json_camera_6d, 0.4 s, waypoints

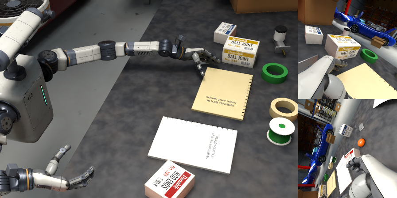R -205 177 1089, 60 -58 55, 74 67 -11, 81, tips 15 -1 124, 21 94 126, 4 96 125, -12 96 122, -28 97 106. L 275 -143 1673, 67 74 -5, -65 55 -53, 96, tips 15 12 123, 21 -105 125, 4 -106 126, -13 -107 122, -28 -104 102. Camera 1066, -3 -74 -67
{"right": {"position": [-0.205, 0.177, 1.089], "rotation": [0.303, -0.467, -0.831, 0.738, 0.667, -0.106], "gripper": 0.081, "thumb": [0.015, -0.001, 0.124], "index": [0.021, 0.094, 0.126], "middle": [0.004, 0.096, 0.125], "ring": [-0.012, 0.096, 0.122], "little": [-0.028, 0.097, 0.106]}, "left": {"position": [0.275, -0.143, 1.673], "rotation": [0.361, -0.387, -0.849, -0.649, 0.549, -0.526], "gripper": 0.096, "thumb": [0.015, 0.012, 0.123], "index": [0.021, -0.105, 0.125], "middle": [0.004, -0.106, 0.126], "ring": [-0.013, -0.107, 0.122], "little": [-0.028, -0.104, 0.102]}}

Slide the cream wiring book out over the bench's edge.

{"right": {"position": [-0.187, 0.158, 1.096], "rotation": [0.352, -0.302, -0.886, 0.759, 0.646, 0.081], "gripper": 0.053, "thumb": [0.015, 0.012, 0.124], "index": [0.021, 0.082, 0.126], "middle": [0.004, 0.081, 0.125], "ring": [-0.012, 0.081, 0.122], "little": [-0.027, 0.085, 0.109]}, "left": {"position": [0.273, -0.125, 1.681], "rotation": [0.360, -0.386, -0.849, -0.650, 0.549, -0.525], "gripper": 0.096, "thumb": [0.015, 0.012, 0.123], "index": [0.021, -0.105, 0.124], "middle": [0.004, -0.106, 0.125], "ring": [-0.013, -0.107, 0.122], "little": [-0.028, -0.105, 0.102]}}
